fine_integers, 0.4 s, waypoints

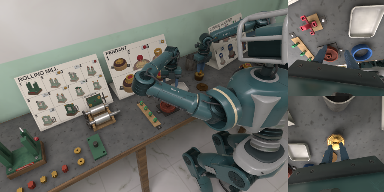R 435 -82 73, 0 -1 -100, -1 -100 1, 22. L 383 200 85, -15 10 -98, -50 -87 -1, 56. Base. Camera -256 700 748, 66 -34 -67, -50 -87 -6
43548,-8223,7289,31330,-119,42,2198,38282,19982,8463,-29715,7960,2595,5625,0,0,0

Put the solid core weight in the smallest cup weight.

43853,-8226,5076,31335,-97,85,83,38271,19979,8471,-29712,7948,2596,5625,-1,-5,-1
